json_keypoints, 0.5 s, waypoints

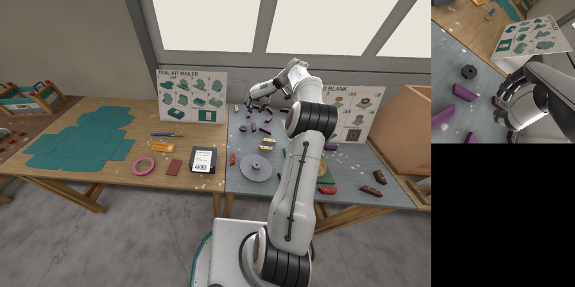R 786 -16 85, 20 -5 -98, 14 99 -3, 32, tips 21 40 176, 34 93 178, 9 93 178, -14 57 94, -30 55 84. Base. Camera 20 163 634, 65 6 -76, 9 -100 0
{"arm": {"points": [761.4, -9.9, 202.4, 781.9, -42.3, 85.7, 789.2, 9.4, 84.3], "thumb": [20.8, 39.7, 176.2], "index": [33.6, 93.4, 178.0], "middle": [9.4, 93.0, 177.8], "ring": [-14.0, 56.7, 93.7], "little": [-30.0, 55.4, 84.3]}, "base": [0.0, 0.0, 0.000]}

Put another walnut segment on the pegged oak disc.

{"arm": {"points": [803.4, 13.5, 188.0, 825.7, -17.9, 71.4, 830.7, 33.9, 70.0], "thumb": [20.9, 40.3, 176.2], "index": [33.6, 93.0, 178.0], "middle": [9.5, 92.7, 177.8], "ring": [-14.1, 57.3, 93.3], "little": [-29.6, 55.4, 84.3]}}
